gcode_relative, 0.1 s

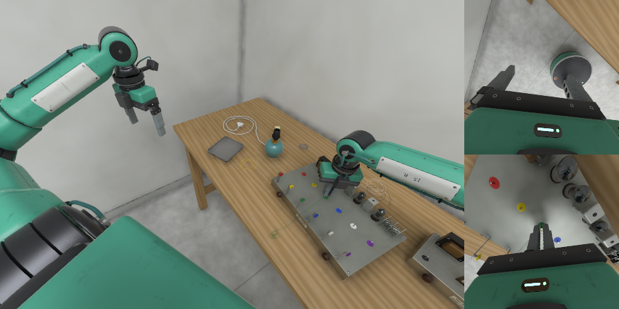R 622 -39 67, 0 0 -100, 36 -93 0, 7. L 396 506 283, 0 0 -100, 0 -100 0, 110. Base. Camera 125 45 605, 62 38 -69, 52 -86 0

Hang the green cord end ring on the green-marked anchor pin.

T1 G91 G1 X0.6 Y0.4 Z-0.6 A0.0 B0.0 C0.0 S7.9
